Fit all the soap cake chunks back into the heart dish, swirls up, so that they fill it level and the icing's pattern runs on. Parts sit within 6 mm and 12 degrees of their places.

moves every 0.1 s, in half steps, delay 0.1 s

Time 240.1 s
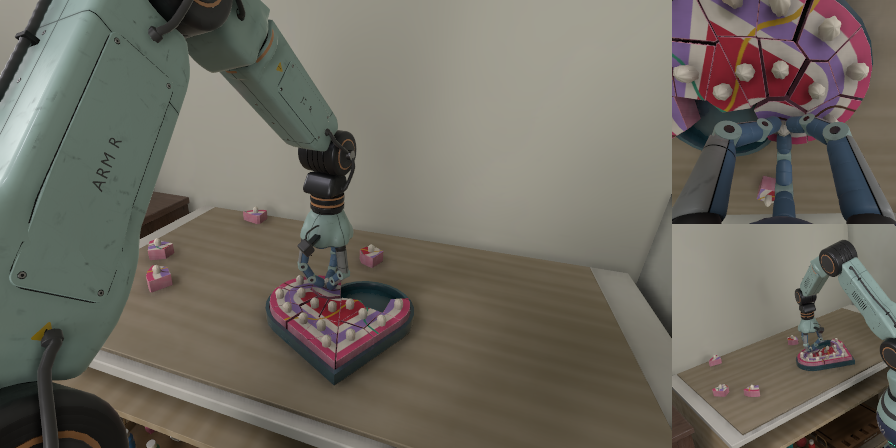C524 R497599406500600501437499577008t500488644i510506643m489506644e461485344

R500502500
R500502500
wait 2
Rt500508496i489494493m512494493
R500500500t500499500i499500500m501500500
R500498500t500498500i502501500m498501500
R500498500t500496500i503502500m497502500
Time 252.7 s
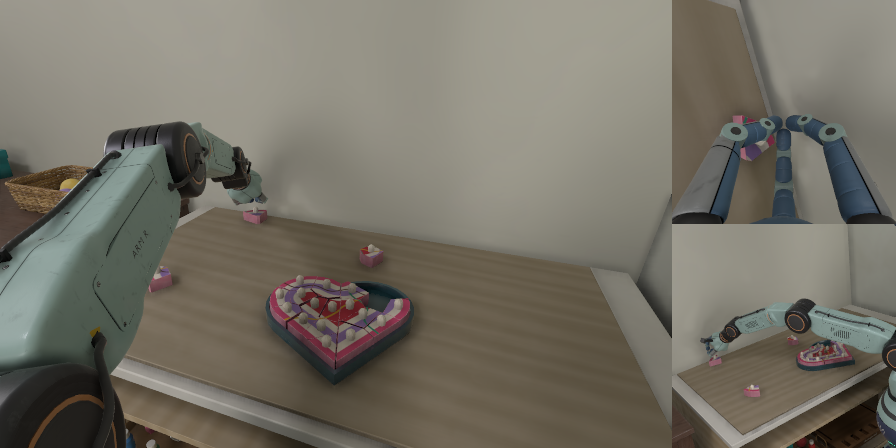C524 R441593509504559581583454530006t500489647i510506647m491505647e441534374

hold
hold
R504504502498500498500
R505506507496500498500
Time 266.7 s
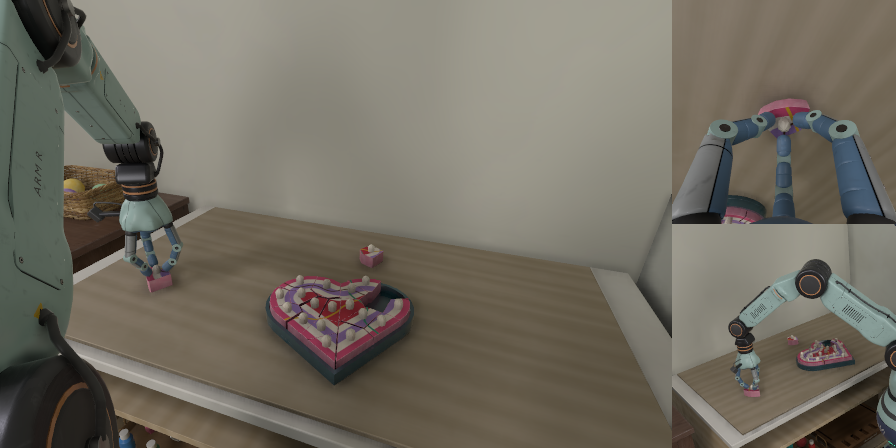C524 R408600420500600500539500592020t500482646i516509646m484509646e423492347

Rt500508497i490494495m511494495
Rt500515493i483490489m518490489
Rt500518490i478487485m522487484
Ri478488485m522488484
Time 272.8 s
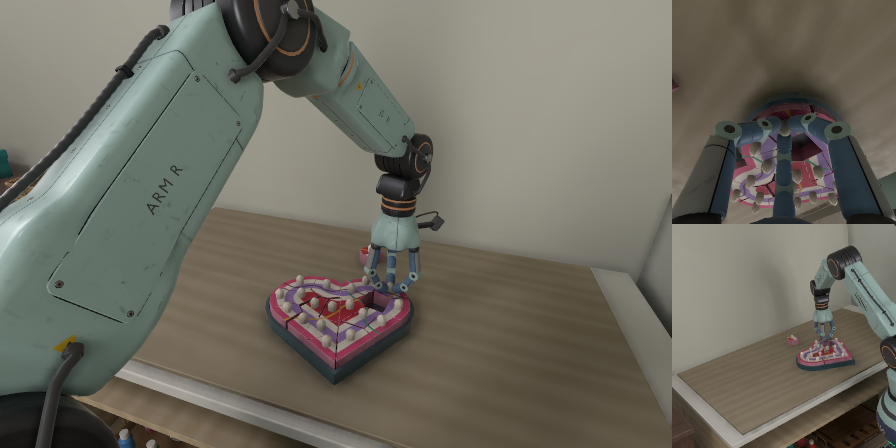C524 R527599405499600498489498401011t500488644i512507644m488507644e479494348

Rt500488501i510506501m490506501
Rt500481503i516509502m485509502
Rt500479503i517509502m483509502
Rt500482502i514508502m486508501
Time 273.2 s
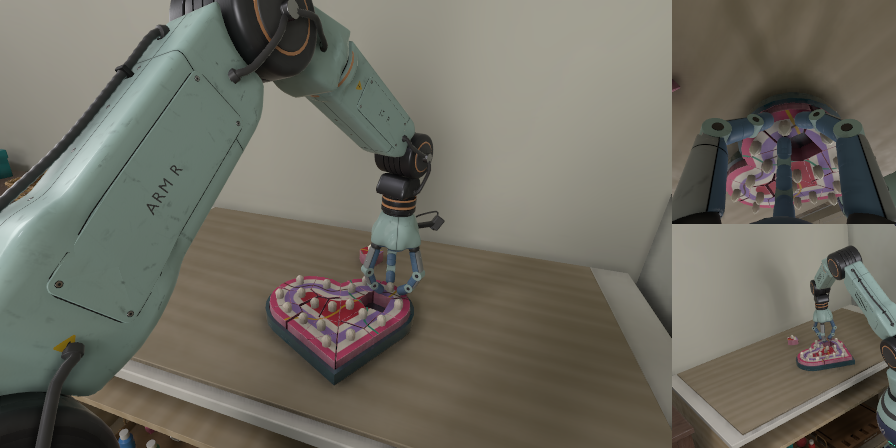C524 R527599405499600498489498401042t500471645i525514645m475515646e479494348

Rt500491502i510506502m490506501
R500502500t500502500i509505502m499501500
Rt500506500m504498500
Ri506503502m506497500
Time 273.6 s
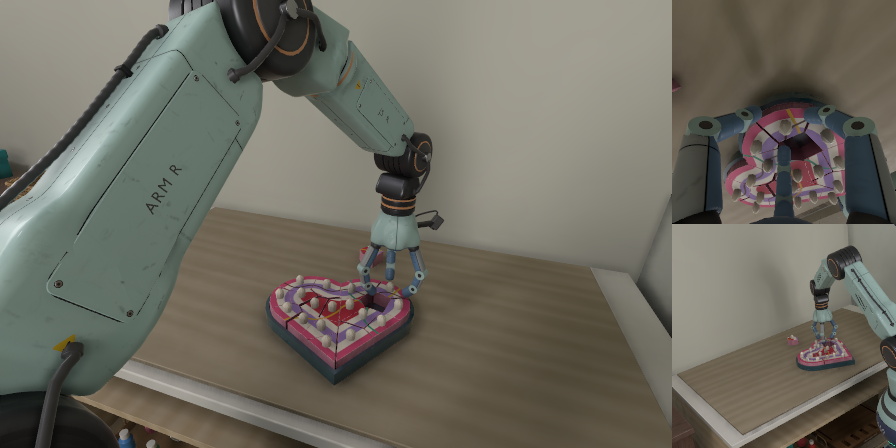C524 R527599405499600498489498401055t500466646i531518646m469518646e479494348

R500504500t500503500
Ri504502502
Ri502501502m501499500
hold
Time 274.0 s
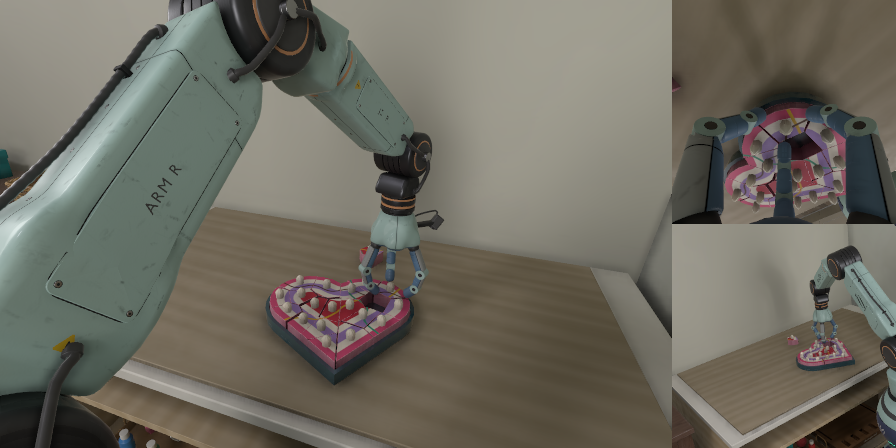C524 R527598405499600498489498401050t500468646i531518646m473516646e479494348

R500504500i501500502
Ri501500502
R500502500i500500502
R500500500
R500492500i499499501
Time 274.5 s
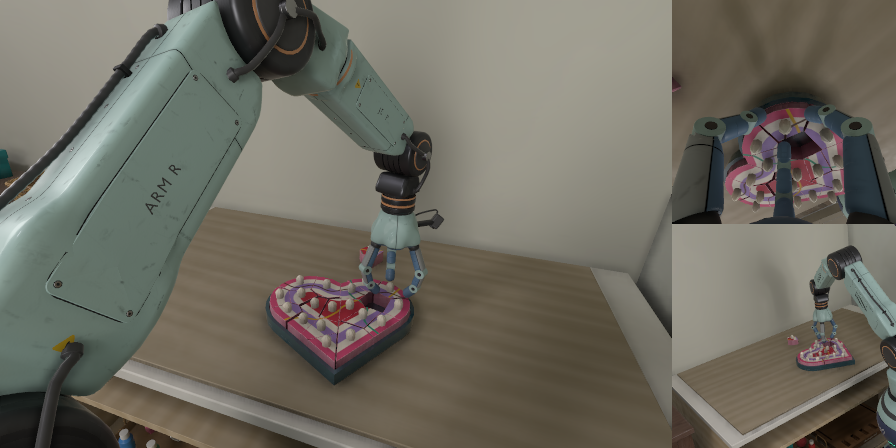C524 R527598405499600498489498401049t500469646i530518648m473516646e479494348

R500476500
R498468514502494502500t500511500i488493499m509494500
R495474540502480500500t500505499i489494496m507496498
R492488567502468498500t500503500i493496498m503498500
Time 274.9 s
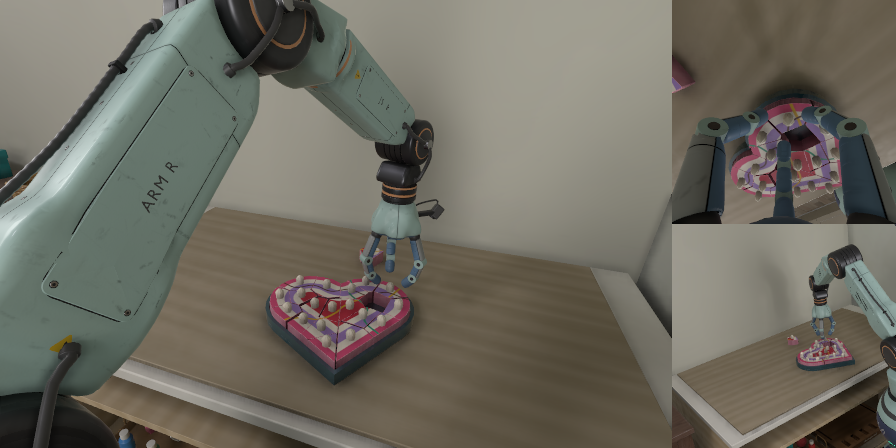C524 R527593407498600499493499400038t500474647i525514648m476513646e478492347

R489496589504458499500t500504500i496498499m503498500
R490500599504452499500t500503501m502499501
R489500603504450497500t500504500m503498500
R488502599506452497500t500506498i493496497m507496497
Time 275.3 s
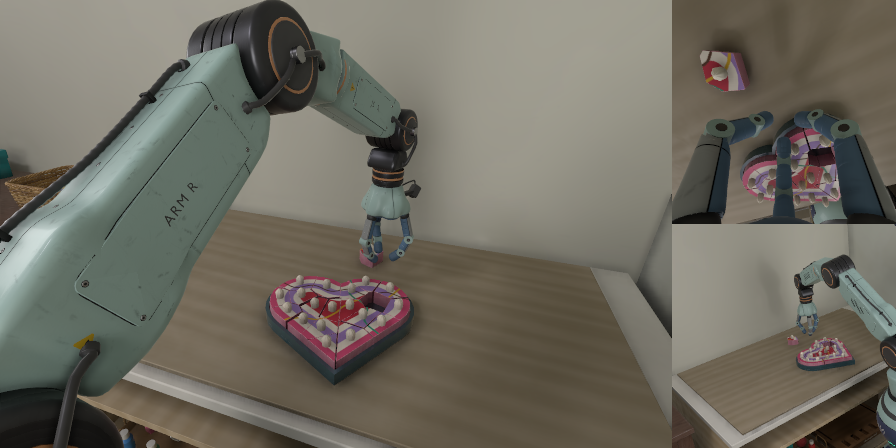C524 R524592427500600500526500403029t500478647i519511646m480511646e479502355

R488504595506454497500t500514494i483490491m517491491
R492510578504462497500t500503499i496498499m504498499
R495516558502472498500t500505498i494496497m506496497
R498514534502484498500t500492503i510506505m491505505
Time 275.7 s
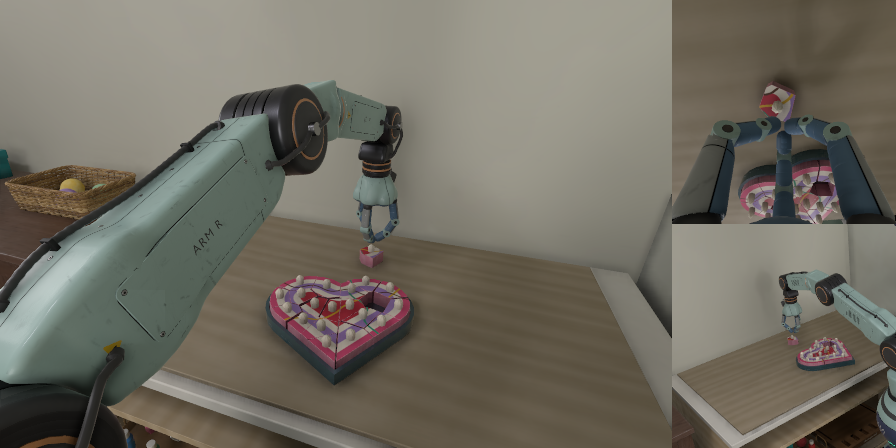C524 R522593445502600503555502416008t500486644i509505642m490506642e482521364

R500508516502492498500t500494503
R499502508
hold
R500502500t500499500
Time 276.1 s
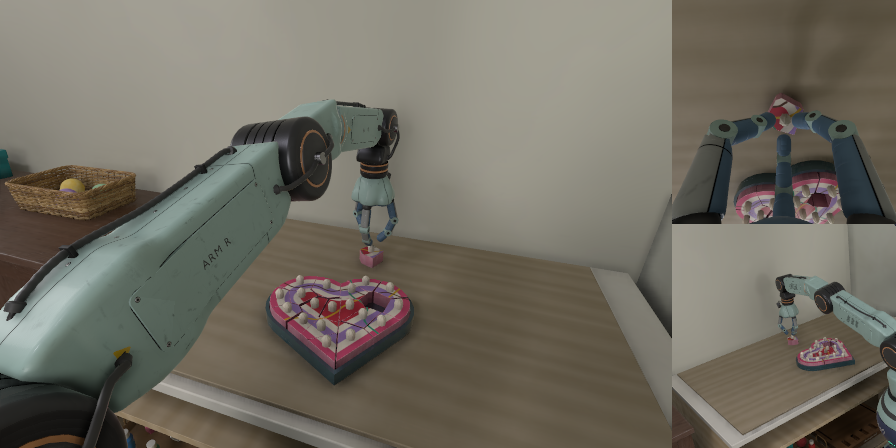C524 R521595449503600504560502420023t500480647i517510646m483510646e483530367

hold
hold
hold
R500506496
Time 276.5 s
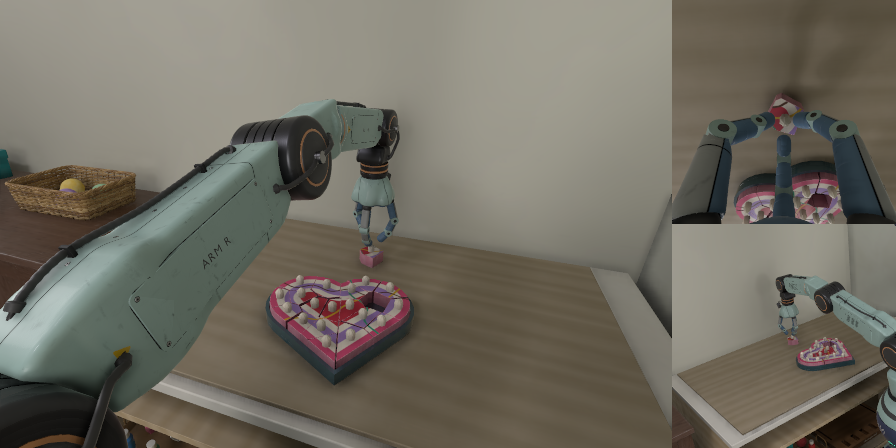C524 R521595449502600504559502420025t500479646i518510646m483510646e483530367

R499514492
R499518494500498500500
R498520500
R500522500t500505498i494496497m506497497
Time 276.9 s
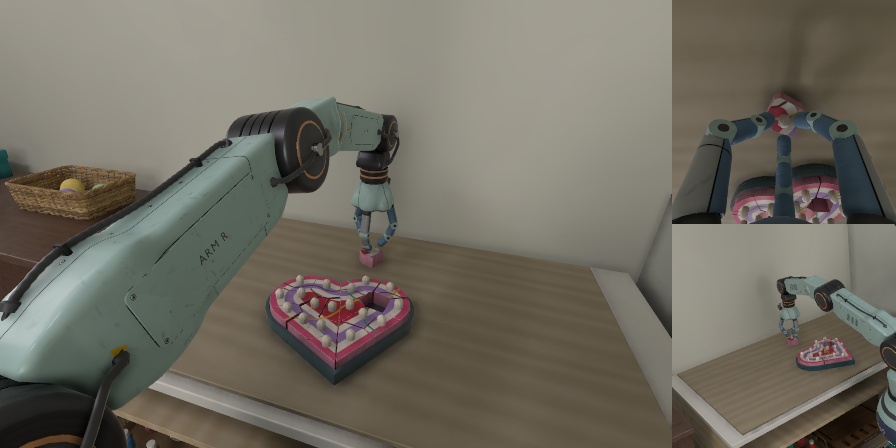C524 R521599448502600504560502420025t500479646i518510646m483510646e482528367

R500520500t500502500i498499500m502499500
Rt500506497i492495496m508495496
Rt500512495i485491492m514491492
Rt500518491i478488486m521488486
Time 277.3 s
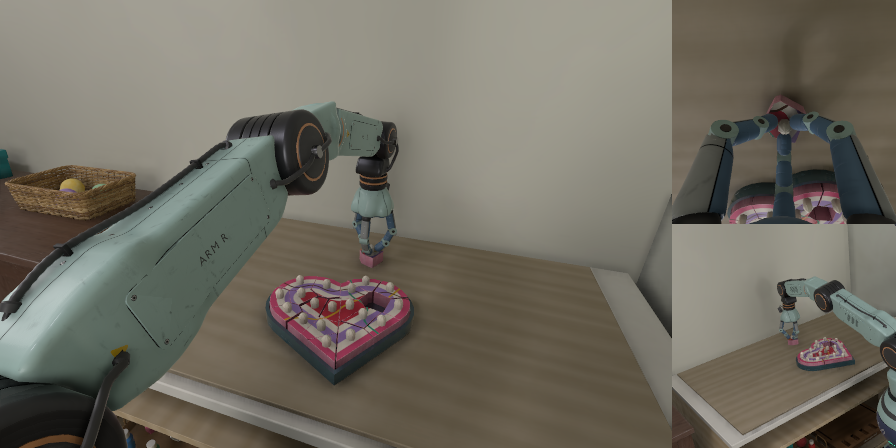C524 R521601448502600504560502420013t500484644i513507644m488507644e482528367

R500502500t500513494i482490489m517491490
Rt500514493i481489487m518490488
Rt500515492i480488486m520489487
Rt500515491i479488484m520489485
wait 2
R500482500i479488485
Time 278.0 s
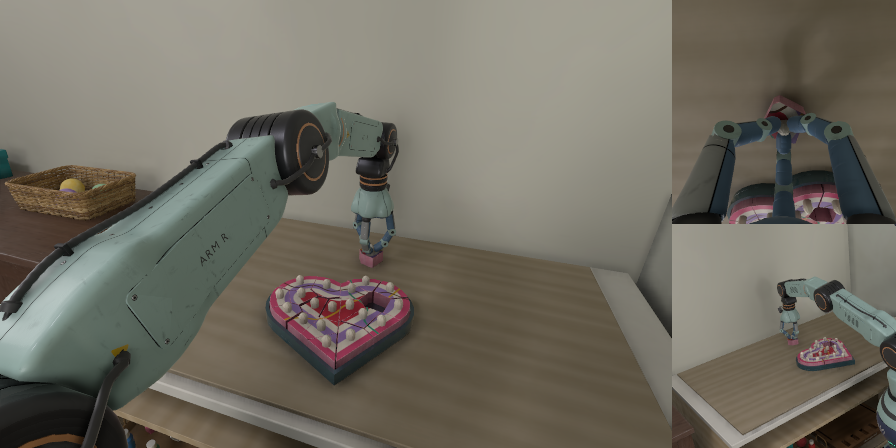C524 R521601448502600504560502420008t500488643i511506643m490505643e482528367

R501460494
R498448468500496500500
R496450433500490500500
R495454409500488500500
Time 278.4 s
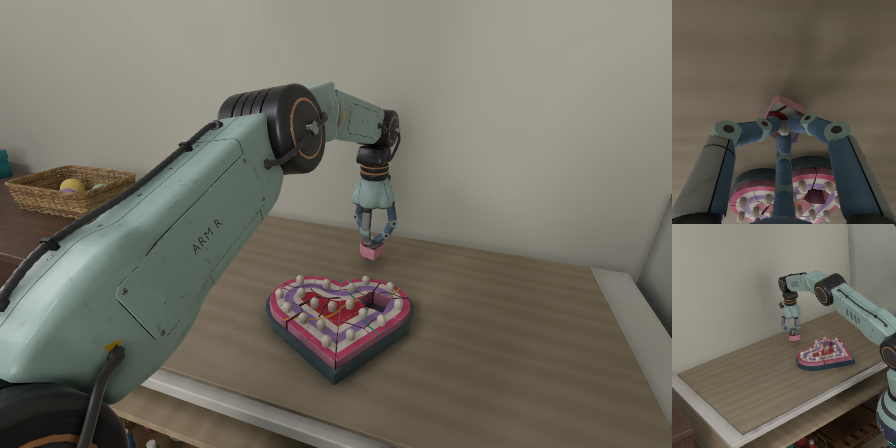C524 R521593443502600505562502421008t500488643i511506643m490505643e481521365

R493464396500486500500
R493476394498486502500
R493484392498486502500
R493492392498486500500
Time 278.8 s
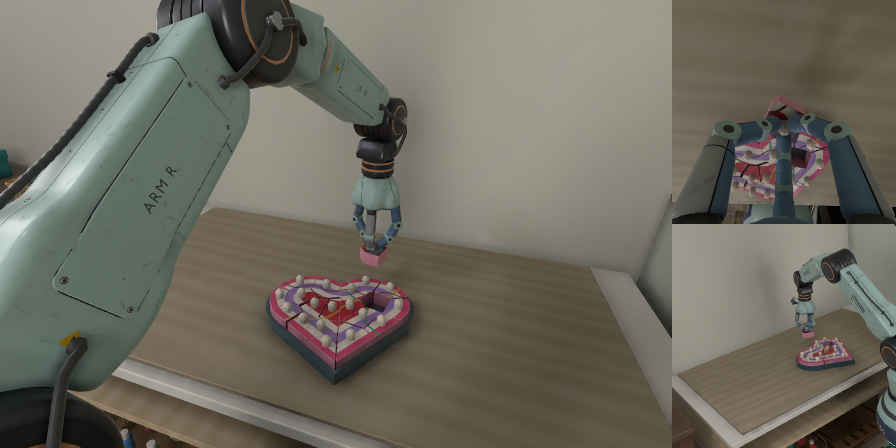C524 R520586418501600506571503429008t500488643i511506643m490506643e473491347

R493498394498486500500
R494506406498486500500
R495514425498488502500
R499522458
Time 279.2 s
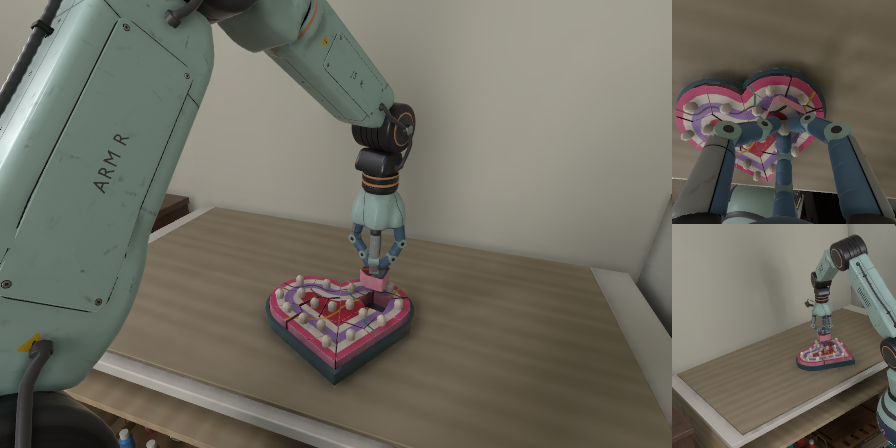C524 R519587399501600506577503436008t500488643i511506643m490506643e469482338

R500528486
R500522498498500500500
R500510500
R500502500
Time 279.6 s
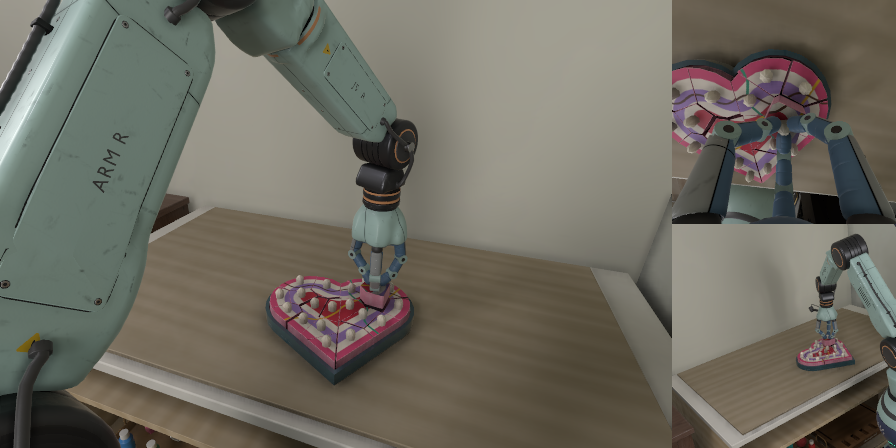C524 R519592395501600505578502437008t500488643i511506643m490506643e470482338

R500502502
hold
hold
hold
R502498500498506502500
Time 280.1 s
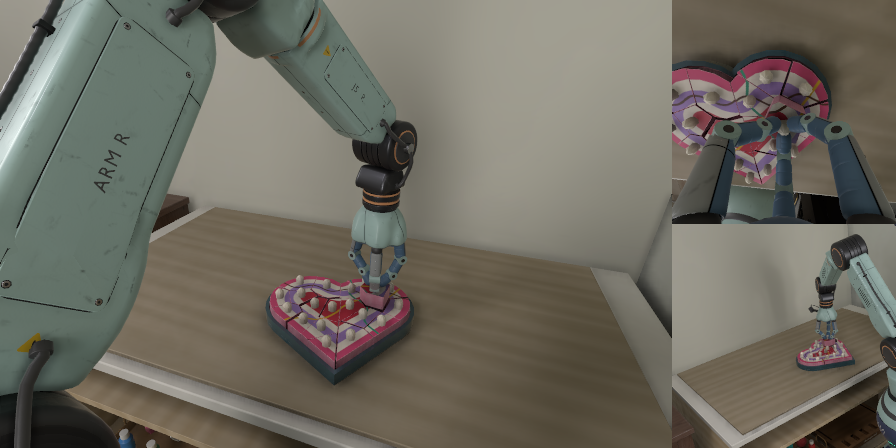C524 R519592396501600505578502437008t500488643i511506643m490506643e470482338

R502500502496510503500
R502504502498508504500
R500506500
R500508498
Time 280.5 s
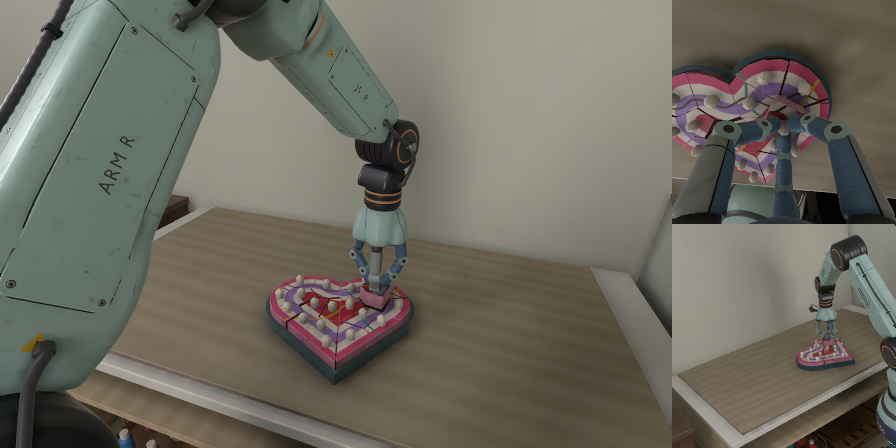C524 R519592396499600503574502433008t500488643i511506643m490506643e471483339

R500508500
R500506500
hold
hold
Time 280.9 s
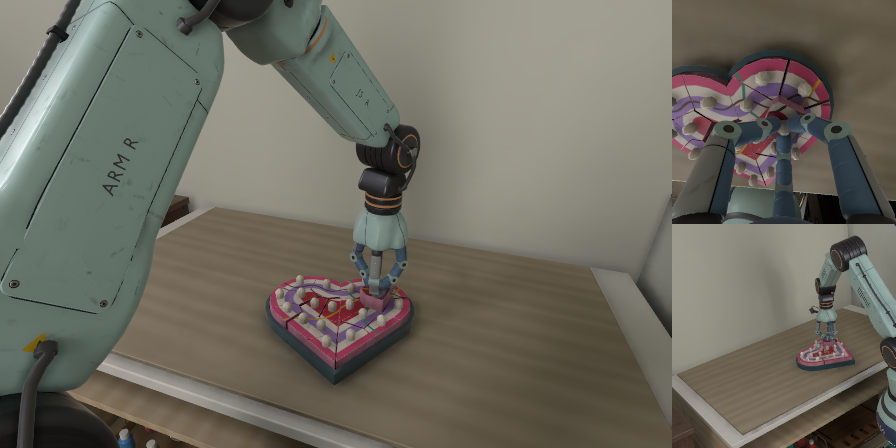C524 R519594396499600503574503433008t500488643i511506643m490506643e471483339

R500500500
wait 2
R498510500504500499500
R498520498506500497500i478489485m520490486
R500520498506500497500
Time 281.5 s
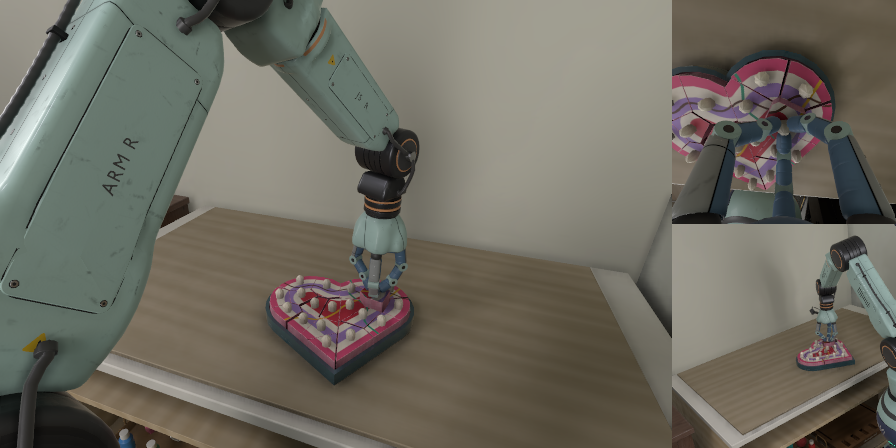C524 R519596396500600505574503433008t500488643i511506643m490506643e471483339

R500516498
R500510500
R500508500
hold
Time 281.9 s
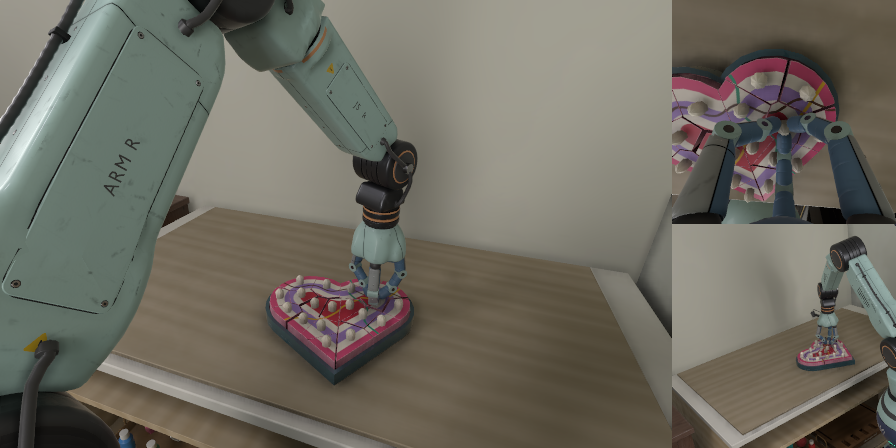C524 R519599396501600507574504433008t500488643i511506643m490506643e471484340

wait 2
Rt500508496i488494493m511494494
Rt500501500i499500500m501500500
Rt500498500i502501500m498501500
Rt500496500i503502500m497502500
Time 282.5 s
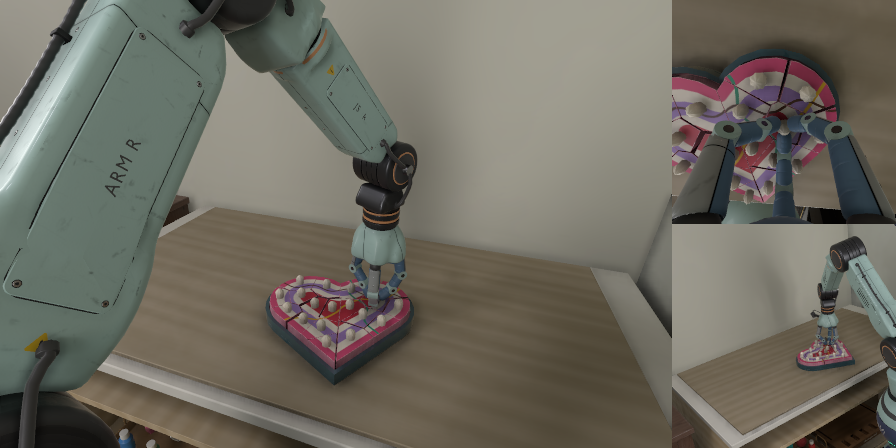C524 R519599396501600507574504433010t500487644i512507644m489506643e471484340

Rt500488501i510506501m489506501
Rt500484502i514508502m485508502
Rt500488502i511507502m486508503
Rt500494501m487507503
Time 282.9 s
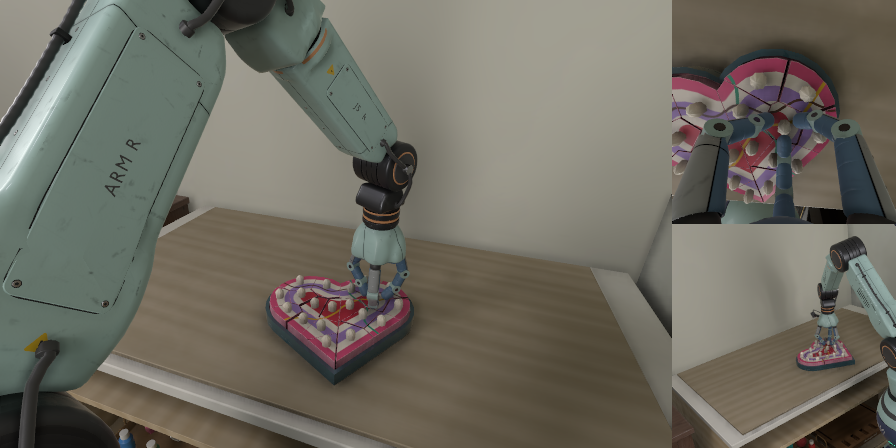C524 R519599396501600507574504433030t500476645i520512645m482510643e471484340

Rt500498501i503502501m489506503
Rt500498500i502501501m489506503
Rt500499500i503501501m489506503
R498502500i501500500m490506503
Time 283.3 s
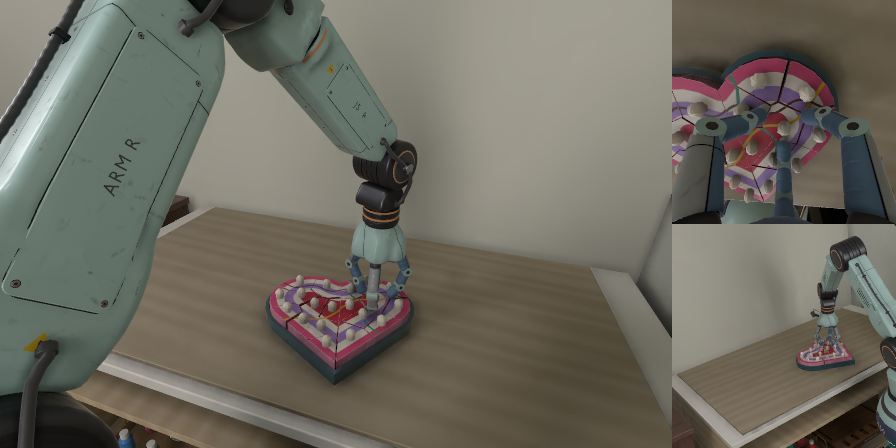C524 R519598396501600507574504433045t500469646i527516646m475514645e471484340

Rm490506504
R500500498
R500490498
R500476498m493504503
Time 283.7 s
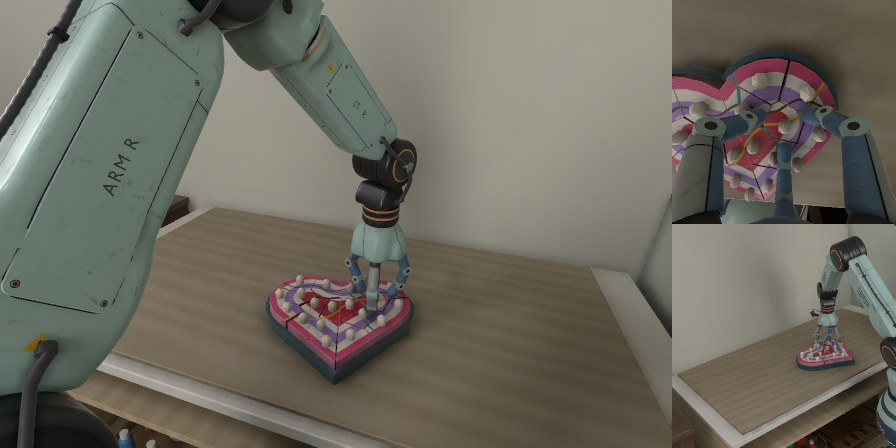C524 R519598396501600507574504433049t500469646i527516646m470518647e471483339

R486464502500496500500t500489500i509505500m491505499
R459464505498488500500m497502498
R429472507498480500500t500492500m500500498
R404486508496470498500i503502500
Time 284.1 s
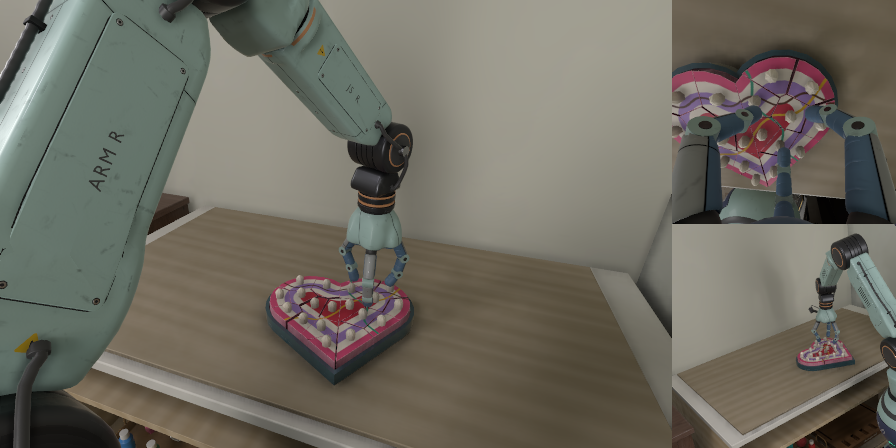C524 R515591396501600506577504436065t500461646i533519647m462522648e468480337

R392494511496466498500
R388498512496464500500
R390500510496464500500
R390500510496466500500
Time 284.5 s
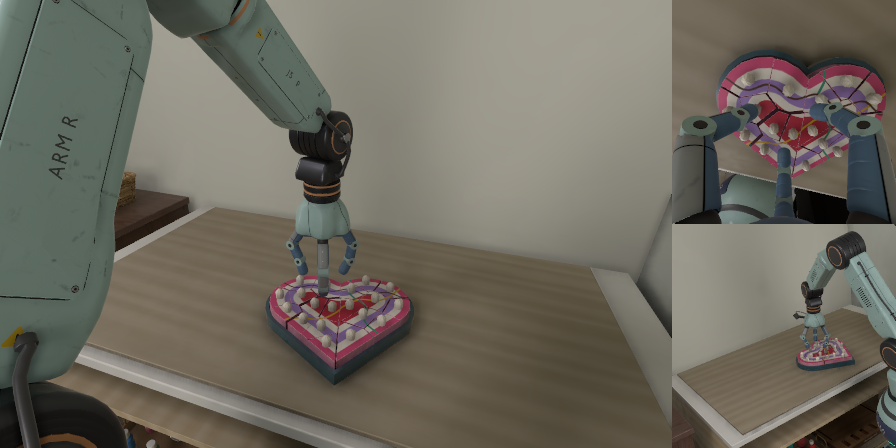C524 R489589398502600504592500460067t500459646i536521646m463521647e452476333

R390504510496466501500
R396510509496468501500
R416518508498474502500
R445528505500482502500
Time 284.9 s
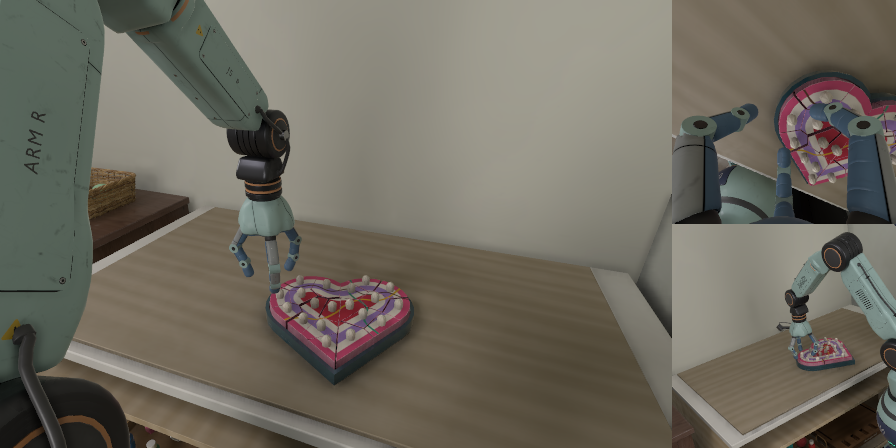C524 R466591400502600501599498484067t500458646i536521646m463521647e444476333

R471528502500490502500
R488518502
hold
R500502500
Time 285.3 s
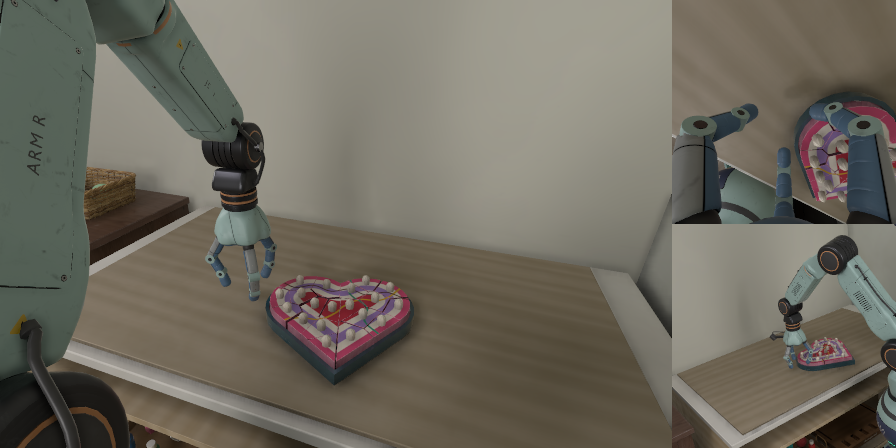C524 R460595400501600501600499490067t500459646i536521646m463521647e443477335

hold
hold
hold
R500522502
R502542502500500502500
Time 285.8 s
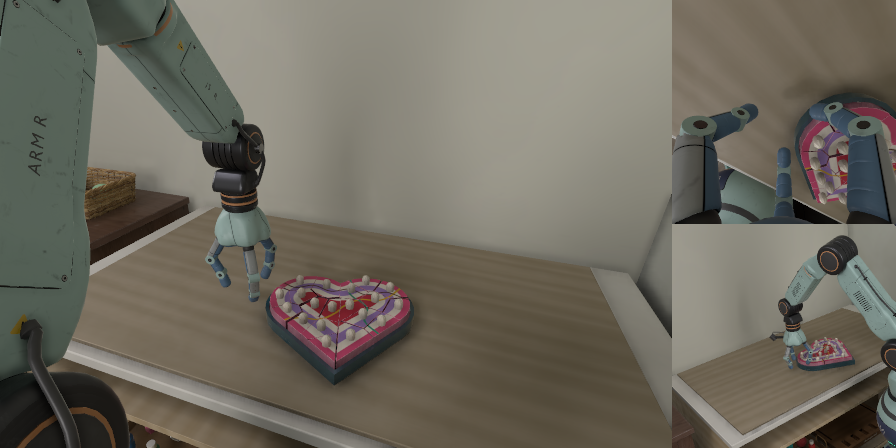C524 R460596400501600501599499490067t500459646i536521646m463521647e443477335

R502546502
R502536502
R502526498
R504516499
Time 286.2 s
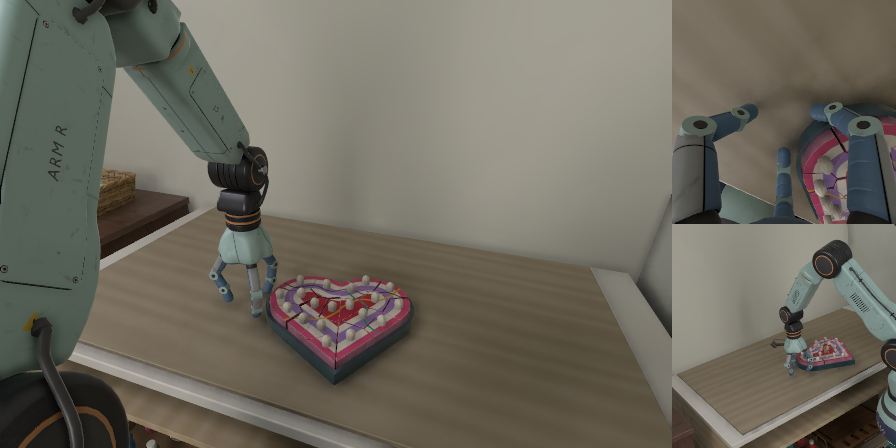C524 R461606401500600501599500490067t500459646i536521646m463521647e444482341

R508508497
R512502498
R521500497
R525500497500502500500
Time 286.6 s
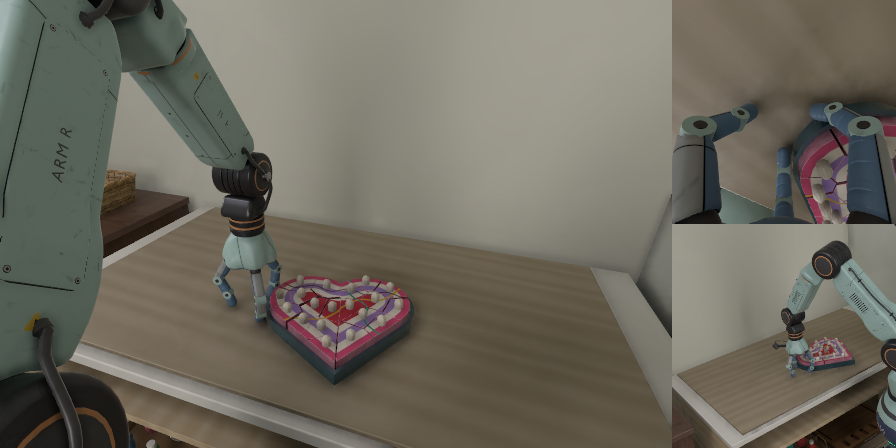C524 R464607400500600501600500490067t500459646i536520646m464521647e445482341

R525500497
R527502497500502500500m500504500
R531502496i501506500m499506500
R535502496500502500500i500510501m498508501
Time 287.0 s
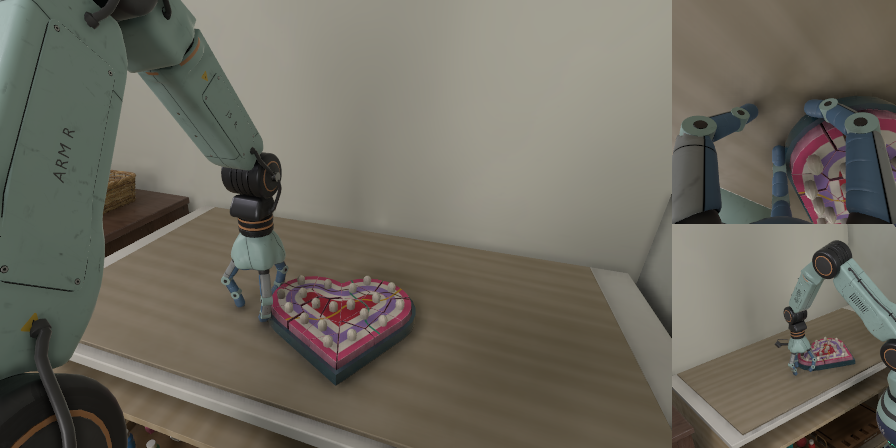C524 R467607400500600501599500489063t500458646i537513646m464513646e446482341

R539500495i500512501m498509501
R545500494502504500500i500513501m498510501
R557502493i500513501m498511501
R567502492500504500500m498511500
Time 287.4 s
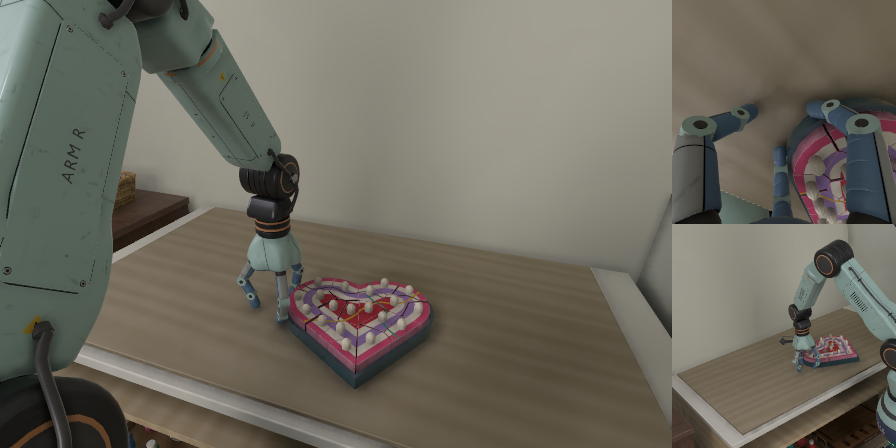C524 R477607399500600501599500487065t500459646i537517647m463516646e451482342

R570502491500506500500i500511500m499512500
R570500489500506500500i500511500m499512500
R570500491500506500500m500511500
R570500491
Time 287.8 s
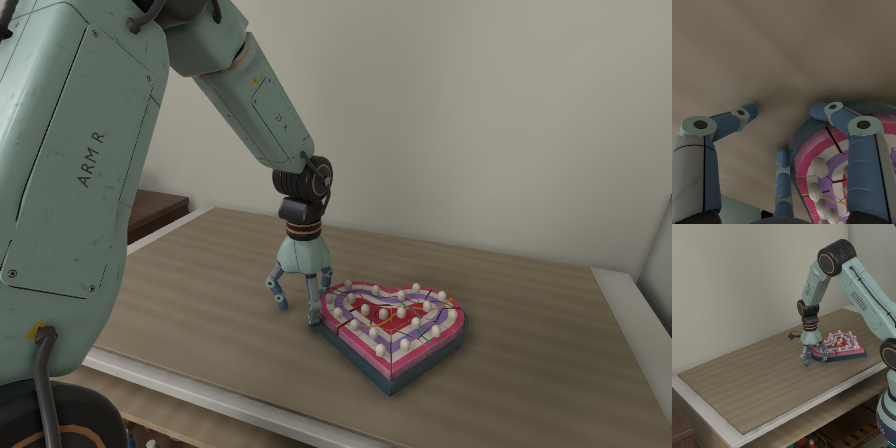C524 R489607397500600501599500483068t500459646i537522647m463521646e456483343

R570500491500504500500
R570500491500506498500
R570500491i499506499
R570500491500504500500
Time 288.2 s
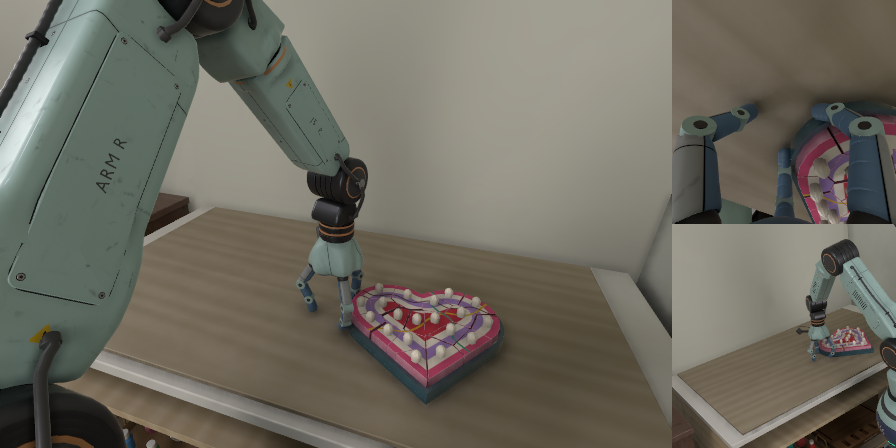C524 R504607396500600501598500479069t500459646i537523647m463522647e465485344

R572500491500504500500m500507500
R570500491500504500500i499505500
R572500491500504500500i499504500m500506500
R572500491500504498500
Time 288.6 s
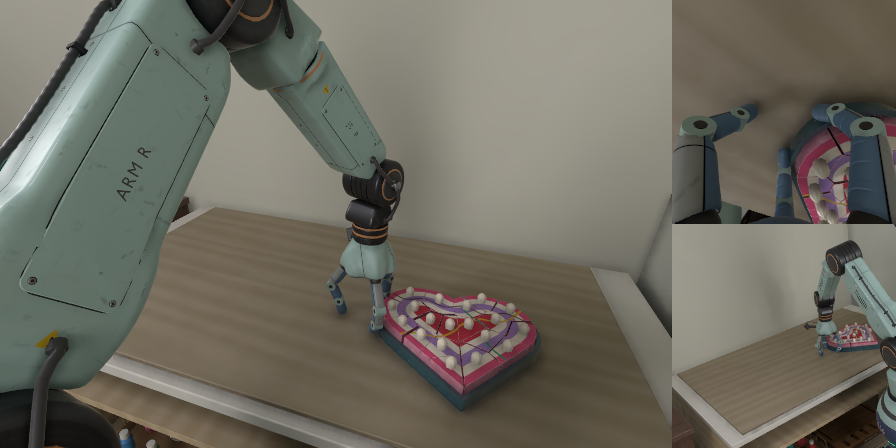C524 R516607394499600501597501476069t500459646i537523646m463522647e472487344

R570500491500504498500i499503500
R564500492500504500500
R553500495i499503501m501507501
R539500495500502498500i499502501
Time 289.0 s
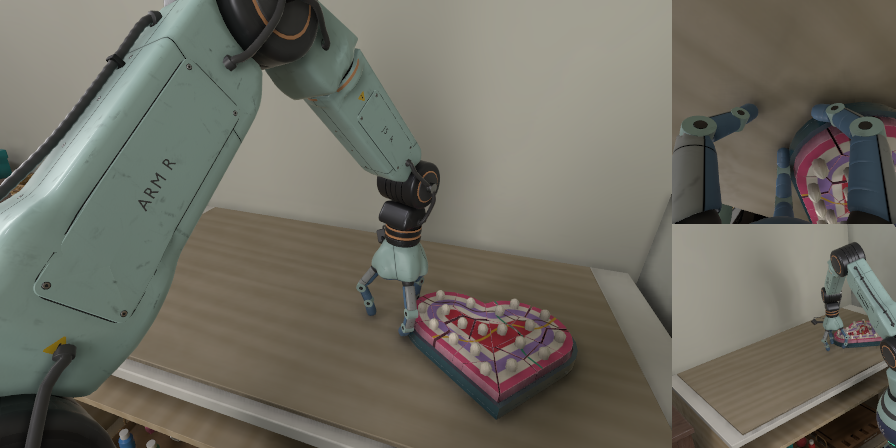C524 R530607393500600500596500472069t500459646i536523646m463521647e480491344

R533500496
R529500496502500500500i499502500m502508500
R519498496
R506494499
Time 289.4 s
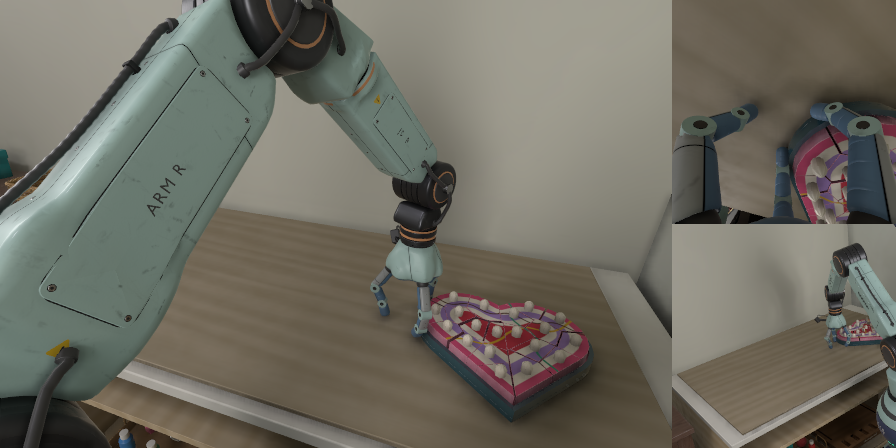C524 R535607392500600501596500471068t500459646i537521647m463519647e483492344

R498480500
R496464500m502509499
R498454500i499501499
R500452502i499499499m501505499
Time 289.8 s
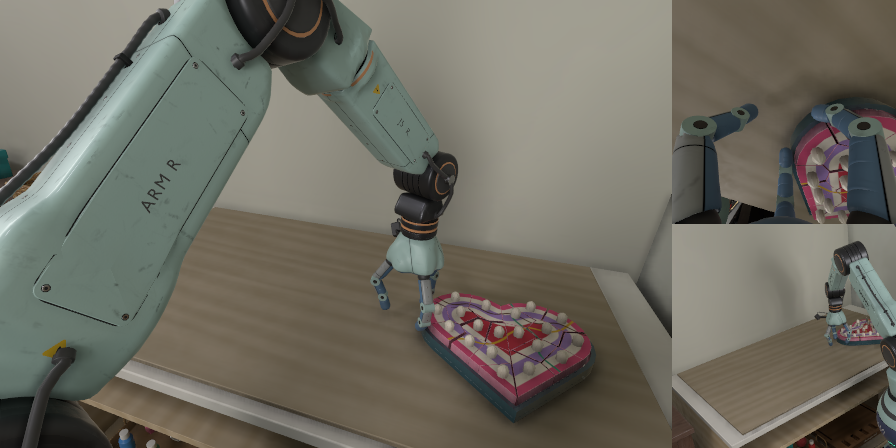C524 R534602392500600501596501471069t500459646i536524647m464525647e482490343

R498466502i501497500m500498500
R498484500m499494500
Rm499493500
hold
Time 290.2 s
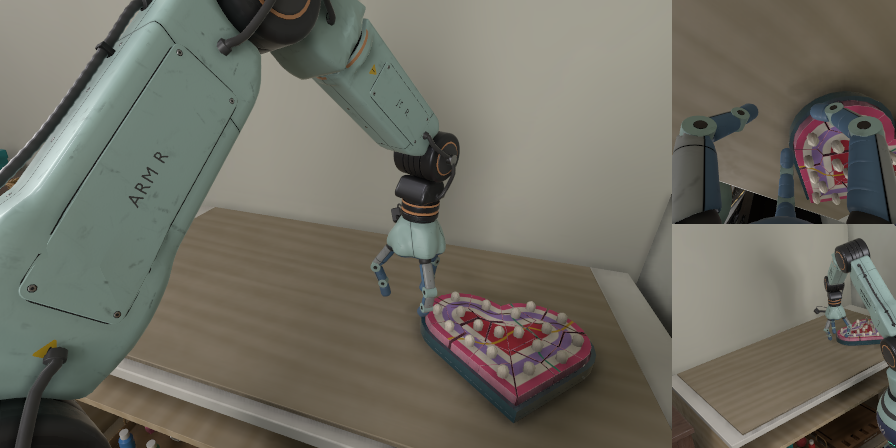C524 R534595392500600501596500471068t500459646i536521647m464523647e480487340

hold
R500462500
R500422500t500494500i505503500m495503500
R500394500t500482500i515509500m484509500
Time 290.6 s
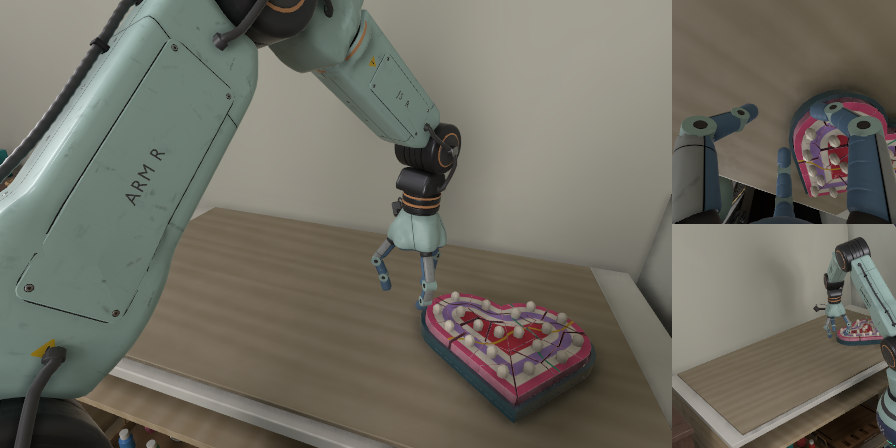C524 R534590392500600501596500472068t500458646i537521647m464521647e479486339

R500382500498500500500t500470500i525514500m475514500
R502376500t500466500i528516500m472516500
R506380497t500479500i521512499m479512499
R531408476t500492500
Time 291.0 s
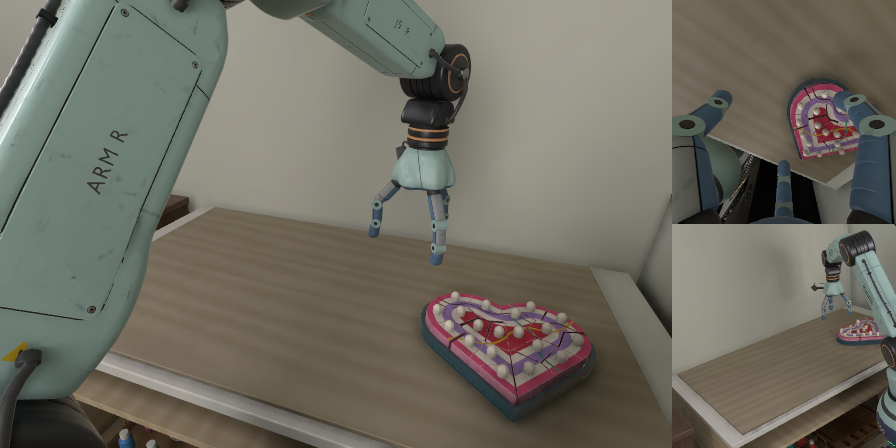C524 R535561392500600501596500472140t500421647i567539647m433539647e474479331

R563434451t500496499
R585468434
R596488423t500498499
R596500423
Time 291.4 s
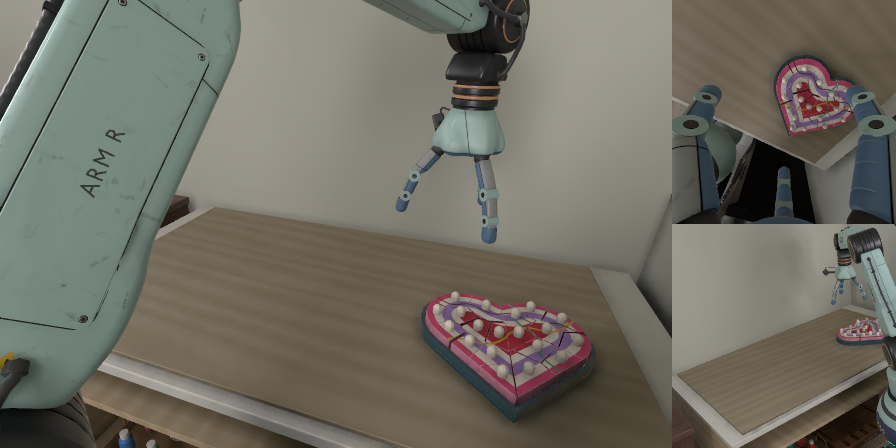C524 R549552381500600501596500472142t500417646i571541646m429541646e479478328

R590502429498500500500
R571502444
R549500460
R527500477
